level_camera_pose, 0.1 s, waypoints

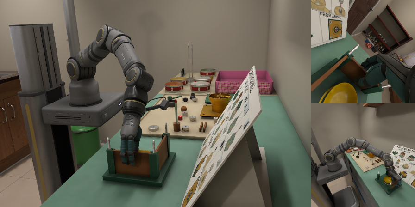R -80 336 633, -3 100 -6, -30 -7 -95, 22, tips 12 22 105, 20 57 105, 6 57 105. Base. Camera 1203, -2 29 96, 100 6 0
R480584408497600494470493405022t500500500i500500500m500500500 B500500500

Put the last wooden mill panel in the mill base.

R480581408498600494470494405023i500499500 B500499499
